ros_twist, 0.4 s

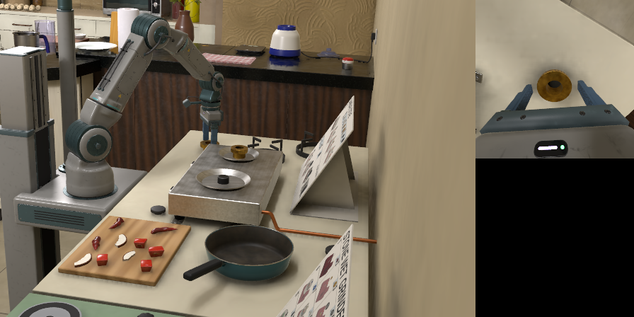R 324 435 37, 0 0 -100, -52 86 0, 92. Base. Camera 862 -1668 719, -19 93 -32, 98 22 4

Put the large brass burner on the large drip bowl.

twist: {linear: {x: 0.000, y: 0.000, z: -0.019}, angular: {x: 0.00, y: 0.00, z: 0.00}}
gripper: {position: 0.092}
cmd_vel: {linear: {x: 0.000, y: 0.000}, angular: {z: 0.000}}
